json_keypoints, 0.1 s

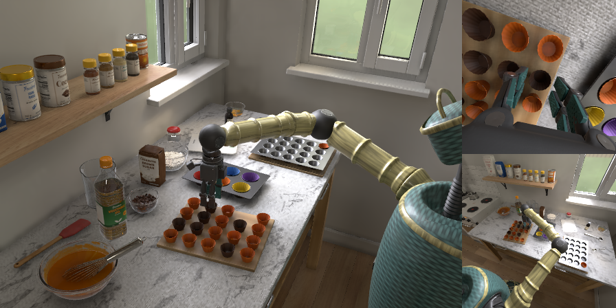R 753 115 70, 0 0 -100, 29 -96 0, 52. Base. Camera 18 1096 913, 49 -73 -48, -82 -57 4
{"arm": {"points": [752.4, 114.6, 190.0, 742.3, 149.6, 70.1, 762.9, 80.5, 69.9]}, "base": [0.0, 0.0, 0.000]}

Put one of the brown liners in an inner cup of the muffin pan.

{"arm": {"points": [751.7, 113.1, 188.7, 742.0, 148.5, 68.9, 762.6, 79.4, 68.5]}, "base": [0.1, 0.0, 0.000]}
